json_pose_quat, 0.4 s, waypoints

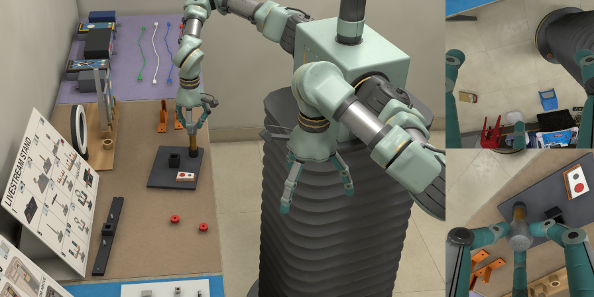R 345 -322 926, 0 0 -100, 100 7 0, 28, tips 0 -22 145, 19 11 145, -19 12 145. L 304 349 1189, 0 0 -100, 0 -100 0, 142, tips 0 82 147, 71 -41 147, -71 -41 147. Base. Camera 783 1168 1959, -28 -76 -59, -94 35 -1
{"right": {"position": [0.345, -0.322, 0.926], "rotation": [0.002, -0.681, -0.733, 0.000], "gripper": 0.028, "thumb": [0.000, -0.022, 0.145], "index": [0.019, 0.011, 0.145], "middle": [-0.019, 0.012, 0.145]}, "left": {"position": [0.304, 0.349, 1.189], "rotation": [0.001, 1.000, 0.001, -0.001], "gripper": 0.142, "thumb": [0.000, 0.082, 0.147], "index": [0.071, -0.041, 0.147], "middle": [-0.071, -0.041, 0.147]}, "base": [0.000, 0.000, 0.000]}

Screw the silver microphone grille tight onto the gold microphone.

{"right": {"position": [0.348, -0.320, 0.922], "rotation": [0.002, -0.721, -0.693, 0.000], "gripper": 0.013, "thumb": [0.000, -0.002, 0.135], "index": [-0.009, -0.006, 0.126], "middle": [0.009, -0.004, 0.126]}, "left": {"rotation": [0.001, 1.000, 0.001, -0.002]}}
